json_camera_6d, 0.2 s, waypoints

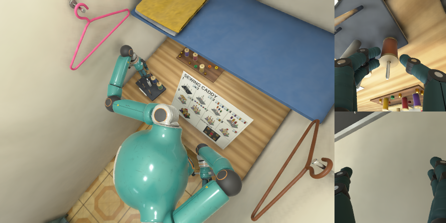R 207 432 856, 6 96 -29, 47 23 85, 126, tips 0 -75 146, 12 74 147, -12 74 147. L -137 -268 1159, 38 28 88, -7 -94 33, 32, tips 0 24 145, 12 -24 147, -12 -25 146. Base. Camera 1073, -13 -29 -95
{"right": {"position": [0.207, 0.432, 0.856], "rotation": [-0.879, 0.192, 0.437, 0.473, 0.226, 0.852], "gripper": 0.126, "thumb": [0.000, -0.075, 0.146], "index": [0.012, 0.074, 0.147], "middle": [-0.012, 0.074, 0.147]}, "left": {"position": [-0.137, -0.268, 1.159], "rotation": [-0.921, 0.187, 0.341, -0.069, -0.942, 0.330], "gripper": 0.032, "thumb": [0.000, 0.024, 0.145], "index": [0.012, -0.024, 0.147], "middle": [-0.012, -0.025, 0.146]}, "base": [0.000, 0.000, 0.000]}

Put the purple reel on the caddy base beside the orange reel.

{"right": {"position": [0.207, 0.432, 0.856], "rotation": [-0.879, 0.192, 0.437, 0.473, 0.226, 0.851], "gripper": 0.126, "thumb": [0.000, -0.075, 0.146], "index": [0.012, 0.074, 0.147], "middle": [-0.012, 0.074, 0.147]}, "left": {"position": [-0.128, -0.283, 1.135], "rotation": [-0.915, 0.182, 0.359, -0.061, -0.945, 0.322], "gripper": 0.047, "thumb": [0.000, 0.032, 0.145], "index": [0.012, -0.032, 0.147], "middle": [-0.012, -0.032, 0.146]}, "base": [0.000, 0.000, 0.000]}
